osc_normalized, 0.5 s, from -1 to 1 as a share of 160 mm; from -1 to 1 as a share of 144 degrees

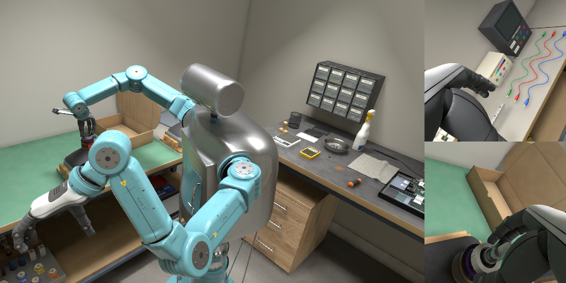R 473 -488 209, 0 0 -100, -51 -86 0, 44, tips 15 17 125, 24 76 125, 6 76 125. L 552 352 420, 0 0 -100, -100 0 0, 96, tips 15 12 123, 21 -106 124, 4 -106 125. Base. Camera 492 863 909, -39 -80 -47, -92 37 12

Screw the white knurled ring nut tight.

[-0.005, -0.009, 0.003, 0.000, 0.001, 0.442, 0.08, 0.000, 0.000, 0.000, 0.000, 0.000, 0.000, 0.000, 0.000, 0.000, 0.000, 0.000, 0.000, 0.000, 0.000, 0.000, -1.00, 0.000, 0.000, 0.000, 0.000, 0.000, 0.000, 0.000, 0.000, 0.000, 0.000, 0.000, 0.000]
